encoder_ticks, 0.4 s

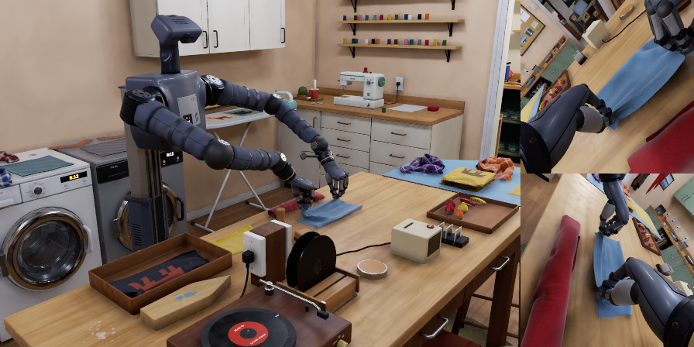R joints 68 5 -101 80 38 -45 51, 517 143 49, 5 1 -100, 69 72 5, 0, tips 16 41 125, 22 48 125, 8 51 127, -13 47 122, -28 49 109. L joints 61 58 -90 81 86 -23 -13, 591 319 39, 8 -2 -100, -84 54 -8, 0, tips 14 -41 125, 20 -47 124, 7 -52 127, -12 -47 122, -28 -49 110. Torso joints 817. Base. Camera 1136 -1514 734, -41 86 -30, 90 43 -2
2823,2104,897,2958,2477,1532,2624,0,16,41,125,22,48,125,8,51,127,-13,47,122,-28,49,109,2745,2708,1029,2972,3023,1786,1898,0,14,-41,125,20,-47,124,7,-52,127,-12,-47,122,-28,-49,110,817,0,0,2048

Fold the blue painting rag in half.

2827,2107,900,2965,2475,1530,2625,0,19,74,108,19,30,116,5,38,120,-13,48,122,-28,49,109,2754,2718,1036,2987,3018,1777,1913,0,18,-73,109,19,-31,117,5,-39,120,-12,-48,122,-28,-50,109,817,0,0,2048
